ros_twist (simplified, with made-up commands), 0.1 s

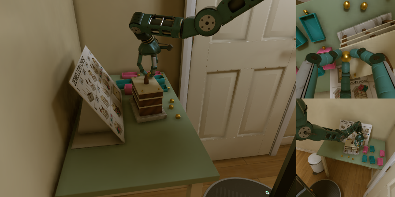R 594 -55 954, 0 0 -100, 24 97 0, 20, tips 0 -17 153, 17 10 153, -16 9 153. Base. Camera 254 797 1331, 33 -81 -49, -93 -37 -1

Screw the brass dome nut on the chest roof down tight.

twist: {linear: {x: 0.007, y: 0.003, z: 0.003}, angular: {x: 0.01, y: 0.01, z: 2.01}}
gripper: {position: 0.025}
thumb: {thumb_x: 0.000, thumb_y: -0.018, thumb_z: -0.004}
index: {index_x: 0.015, index_y: 0.008, index_z: -0.004}
middle: {middle_x: -0.016, middle_y: 0.008, middle_z: 0.001}
cmd_vel: {linear: {x: 0.000, y: 0.000}, angular: {z: 0.00}}
